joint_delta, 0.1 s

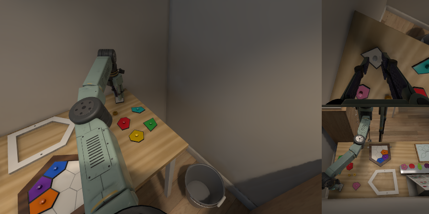R joints -15 92 78 35 99 94 29, 950 -32 40, 8 -2 -100, -75 -66 -5, 32. Torso joints 574. Base. Camera 234 -31 531, 70 -27 -66, -36 -93 0

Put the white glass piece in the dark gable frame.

R519494508464504498501500 B500500500
